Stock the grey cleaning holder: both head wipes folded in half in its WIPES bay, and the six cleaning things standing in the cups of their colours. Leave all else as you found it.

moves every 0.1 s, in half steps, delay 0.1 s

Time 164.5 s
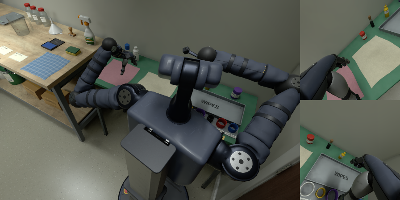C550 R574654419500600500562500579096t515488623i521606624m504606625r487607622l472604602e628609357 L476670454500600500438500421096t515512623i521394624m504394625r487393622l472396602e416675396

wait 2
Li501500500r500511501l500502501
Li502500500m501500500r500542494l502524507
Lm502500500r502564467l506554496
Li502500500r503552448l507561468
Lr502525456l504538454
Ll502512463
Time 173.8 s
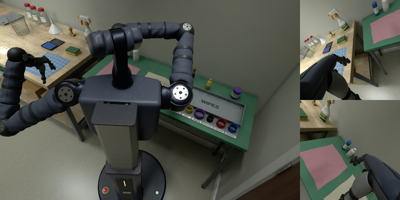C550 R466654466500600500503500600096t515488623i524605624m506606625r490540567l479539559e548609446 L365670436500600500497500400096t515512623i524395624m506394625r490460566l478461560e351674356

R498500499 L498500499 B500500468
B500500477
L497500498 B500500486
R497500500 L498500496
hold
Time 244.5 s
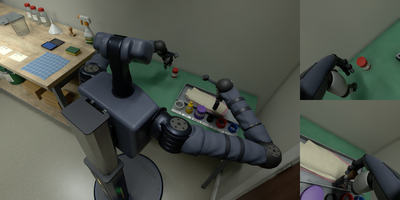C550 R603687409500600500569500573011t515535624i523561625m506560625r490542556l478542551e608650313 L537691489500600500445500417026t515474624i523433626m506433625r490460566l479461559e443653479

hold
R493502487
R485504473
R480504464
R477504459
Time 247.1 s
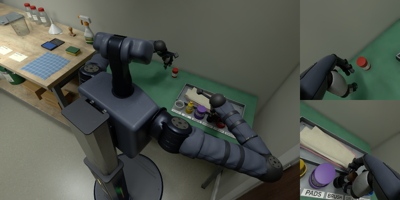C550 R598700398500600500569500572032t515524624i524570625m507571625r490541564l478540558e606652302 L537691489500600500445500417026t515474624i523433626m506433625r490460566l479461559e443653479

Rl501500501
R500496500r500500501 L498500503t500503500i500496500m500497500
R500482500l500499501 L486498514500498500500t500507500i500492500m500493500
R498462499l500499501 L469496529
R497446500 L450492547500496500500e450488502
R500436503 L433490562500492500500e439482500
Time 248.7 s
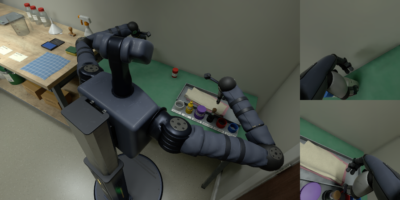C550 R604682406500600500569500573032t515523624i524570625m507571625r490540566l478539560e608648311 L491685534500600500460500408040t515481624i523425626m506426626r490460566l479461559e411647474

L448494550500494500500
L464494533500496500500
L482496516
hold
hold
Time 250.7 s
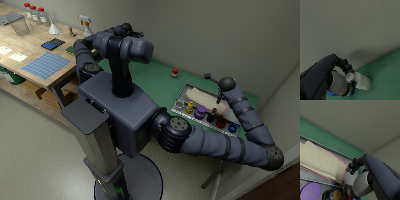C550 R604682406500600500569500572032t515523624i524570625m507571625r490540566l478539560e608648311 L480693544500600500463499407018t515468624i523436625m506435625r491460561l479460556e407650472

L501482498r500500497l500500498
L503466492
L515460474501506498500r500499498l500499498
L528462451500512500500
L543466429500518500500e491484498
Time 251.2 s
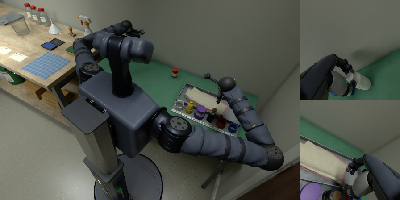C550 R604682406500600500569500572032t515523624i524570625m507571625r490540566l478539560e608648311 L483686540500600500461500408018t515468624i523435625m506435625r491460558l479460553e407648472

L551470416500520500500r499499499l500499499
L553474410500522500500
L555476408500522500500
L555480408499522502500r500499499l500499499
L555482408497522500500
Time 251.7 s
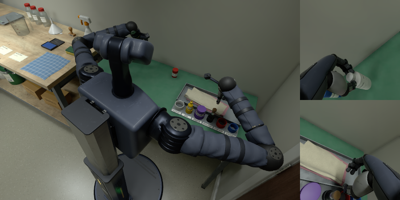C550 R604682406500600500569500572032t515523624i524570625m507571625r490540566l478539560e608649311 L497679517500600501444501417018t515468624i523435625m506435625r490459557l478459551e406646473

L555484408498524499500
L553484410500524500500
L555486408500522500500e536496513
L555488408498522499500e543492513
L555488408498524499500e546494513
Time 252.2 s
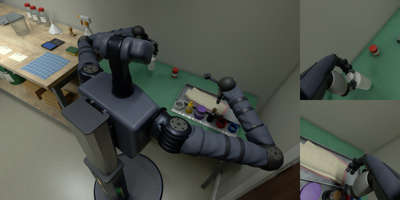C550 R604682406500600500569500572032t515523624i524570625m507571625r490540566l478539560e608648311 L510675495500600501429500430018t515468624i523435625m506435625r490458556l478458551e414646475

L555488408500524500500e553498514
L555490408500522500500e561500513
L555492408499522502500e570498512
L555492408499522502500e571494510
L556492406498522499500e578496505
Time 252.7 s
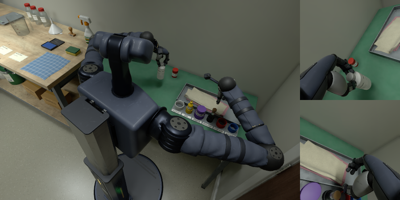C550 R604682406500600500569500572032t515523624i524570625m507571625r490540566l478539560e608648311 L526673467500600500414500448018t515468624i523435625m506435625r490458556l478458551e429645479

L556494406498524499500e577496502
L555496408500524500500
L555498408500522500500
L555498408498522499500
L555502408498522499500
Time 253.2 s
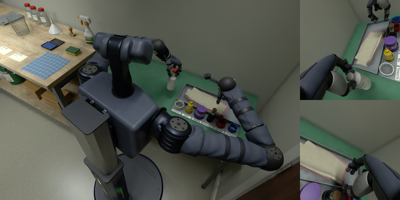C550 R604682406500600500569500572032t515523624i524570625m507571625r490540566l478539560e608648311 L542672442500600500405500468018t515468624i523435625m506435625r490458556l478458551e451644479

L552506411500522500500
L544514425500518500500
L532522444501514498500e548508482
L516530470500508497500e519512492
L506530489498504499500
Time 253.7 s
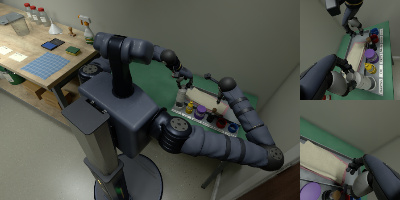C550 R604682406500600500569500572032t515523624i524570625m507571625r490540566l478539560e608648311 L553676422500600501401500484018t515468624i523435625m506435625r490458556l478458551e471645473

L498520499
L499506502
hold
hold
L500514500
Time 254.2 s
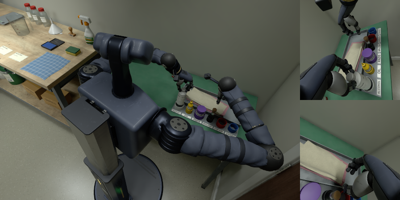C550 R604682406500600500569500572032t515523624i524570625m507571625r490540566l478539560e608649311 L554679421500600500401500485018t515468624i523435625m506435625r490458556l478458551e472647473

L500530503
L500538503
L502538501
L500534500
L498530499t500492498i500504500m500504499r500499500
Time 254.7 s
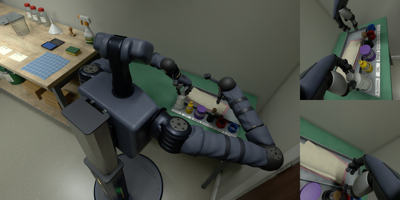C550 R604682406500600500569500572032t515523624i524570625m507571625r490540566l478539560e608649311 L554688422500600500401500485018t515468624i523435625m506435625r490458556l478458551e471652473

L498518499t500497500i500501500m500501500
Lt500501500i500499500m500499500r500501500
Lt500502500i500498500m500498500r500501500
Lt500503500i500497500m500497500
Lt500504500i500496500m500496500
Lt500508500i500494500m500495500r500501502l500502504
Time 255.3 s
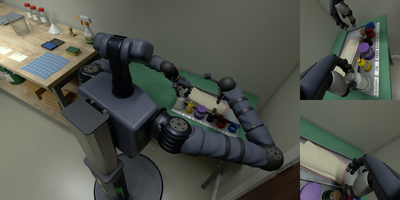C550 R604682406500600500569500572032t515523624i524570625m507571625r490540566l478539560e608649311 L554691422500600500401500485023t515471624i524433625m506432625r490458556l478458551e470654473

Lm500496500r500501506l500501503
Lt500505500m500497500r500501505l501502506
Li500498500l500501503
Li500499500r500500502l500500503
Lt500501500r500500502l500500502
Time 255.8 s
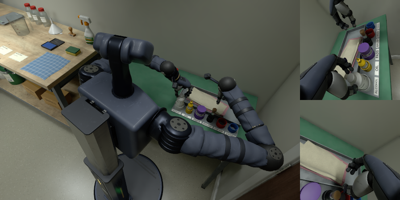C550 R604682406500600500569500572032t515523624i524570625m507571625r490540566l478539560e608649311 L554691422500600500401500485037t515479624i524427625m506427625r490460561l478460556e470654473

hold
Lr500500502
Lr500500502l500500501
L500496500r500500502
L500480500
L498462503l501501501
L492450519
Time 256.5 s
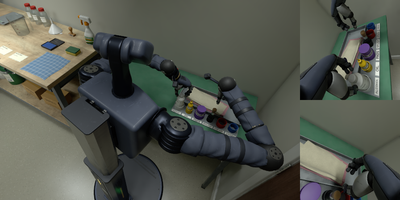C550 R604682406500600500569500572032t515523624i524570625m507571625r490540566l478539560e608649311 L554688422500600500401500485038t515480624i524427625m506427625r490460565l478460559e470653473

L484450543
L471466572e440480521
L461486592e417490524
L459502597e414502519
L463510588e424506512
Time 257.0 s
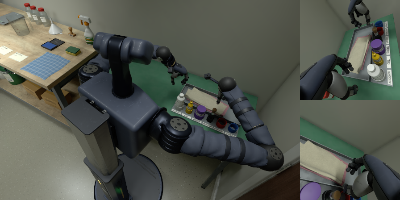C550 R604682406500600500569500573032t515523624i524570625m507571625r490540566l478539560e608648311 L547680439500600500401500485038t515480624i524427625m506427625r490460566l479461560e458648477

L474510566
L483508545
L493506522
hold
L500500500
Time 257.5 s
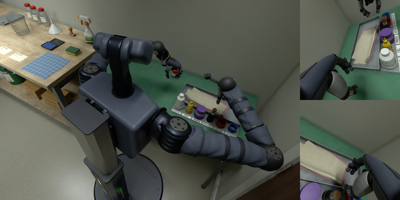C550 R604682406500600500569500572032t515523624i524570625m507571625r490540566l478539560e608648311 L542682452500600500401500485038t515480624i524427625m506427625r490460566l479461560e444650479

hold
B500500499
B500500492
B500500479
B500500464
R502500497500502500500 L502500497 B500500451
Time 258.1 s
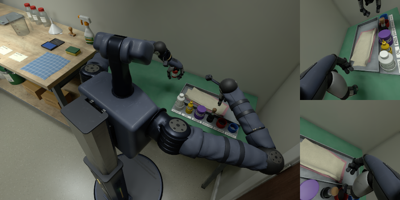C550 R606682401500600500572500570032t515523624i524570625m507571625r490540566l478539560e607649307 L546682449500600500401500489038t515480624i524427625m506427625r490460566l479461560e448650480

R502500494 L504500495 B500500440
B500500432
B500500428
B500500428
B500500430
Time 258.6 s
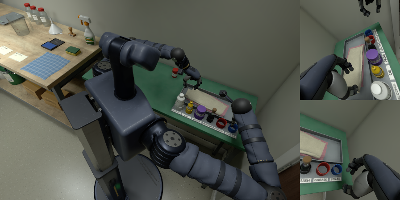C550 R615682367500600500587500550032t515523624i524570625m507571625r490540566l478539560e594648278 L568682428500600500401500513038t515480624i524427625m506427625r490460566l479461560e479650482

B500500435
B500500443
B500500455
B500500468
R499500504 L498500503 B500500483
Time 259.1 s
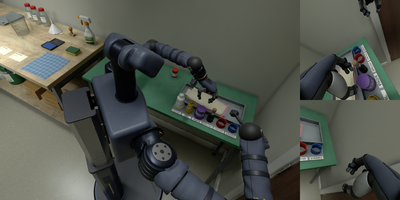C550 R615682336500600500595500530032t515523624i524570625m507571625r490540566l478539560e575648252 L583682406500600500406500534038t515480624i524427625m506427625r490460566l479461560e509650477

R501500506 L496500505
hold
hold
hold
hold
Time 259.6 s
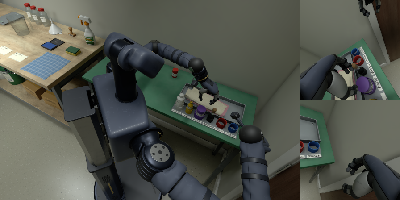C550 R615682334500600500596500528032t515523624i524570625m507571625r490540566l478539560e572649249 L584682405500600500407500536038t515480624i524427625m506427625r490460566l479461560e513650476

L495502516500494500500t500505500i500495500m500495500
L487506539500488500500t500510500i500490500m500490500
L479510562500480500500
L472512580500474500500
L469514591500470500500
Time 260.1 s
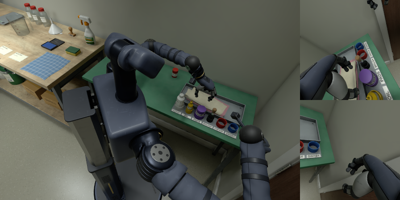C550 R615682334500600500596500528032t515523624i524570625m507571625r490540566l478539560e572649249 L580684414500600500403500525056t515488624i524418625m506417625r490460566l479461560e506650479

L467514596500468500500
L468514599500468500500
L468516599500468500500e419490522
L469516598502468501500
L469516598502468501500
